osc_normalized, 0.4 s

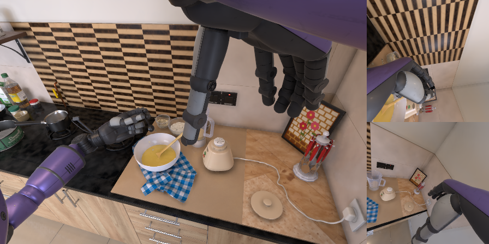R 554 99 598, 0 0 -100, 100 0 0, 168, tips 26 -18 216, 37 182 218, 7 183 219, -22 184 213, -49 181 180. L 510 656 263, 64 -65 42, -76 -61 23, 7, tips 26 -62 218, 42 -96 220, 11 -95 220, -18 -75 98, -39 -73 89. Camera 330 -118 823, 36 70 -63, 87 -49 -5

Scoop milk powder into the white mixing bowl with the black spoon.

[0.000, 0.000, 0.000, 0.000, 0.000, 0.000, -1.00, 0.000, 0.000, 0.000, 0.000, 0.000, 0.000, 0.000, 0.000, 0.000, 0.000, 0.000, 0.000, 0.000, 0.000, 0.000, -0.032, 0.035, -0.028, -0.127, -0.128, 0.004, 1.00, 0.000, 0.000, 0.000, 0.000, 0.000, 0.000, 0.000, 0.000, 0.000, 0.000, 0.000, 0.000, 0.000, 0.000, 0.000]
